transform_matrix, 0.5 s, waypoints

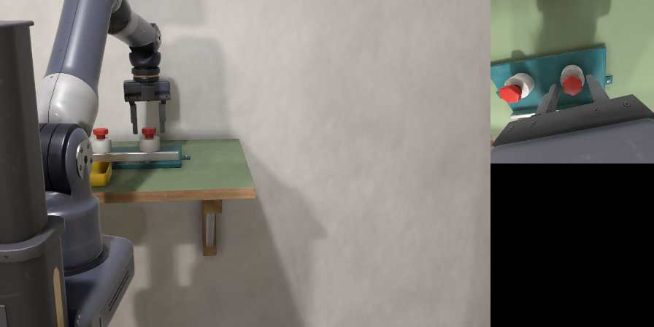R 623 -39 72, 0 -1 -100, 28 -96 0, 56. Camera -867 -366 406, 96 5 -27, 6 -100 0
matrix: 0.960 0.280 -0.002 0.623 0.280 -0.960 -0.005 -0.039 -0.003 0.005 -1.000 0.072; gripper: 0.056

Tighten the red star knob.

matrix: 0.960 0.280 -0.001 0.585 0.280 -0.960 -0.005 -0.044 -0.003 0.005 -1.000 0.140
